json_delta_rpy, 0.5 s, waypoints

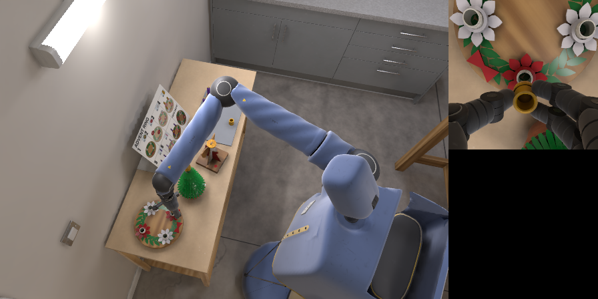R 698 137 109, 0 0 -100, 90 -43 0, 18, tips 0 -21 176, 15 19 178, -15 19 178. Base. Camera 244 424 1576, 25 -42 -87, -85 -52 1

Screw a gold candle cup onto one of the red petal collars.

{"arm": {"position": {"x": 4.4, "y": 9.1, "z": -15.3}, "grip": 0.02, "thumb": {"thumb_x": 0.0, "thumb_y": 8.6, "thumb_z": -3.3}, "index": {"index_x": 0.0, "index_y": -6.5, "index_z": -1.9}, "middle": {"middle_x": 0.0, "middle_y": -7.4, "middle_z": -1.9}}, "base": {"forward": 0.1, "left": 0.0, "turn_left": 0.0}}
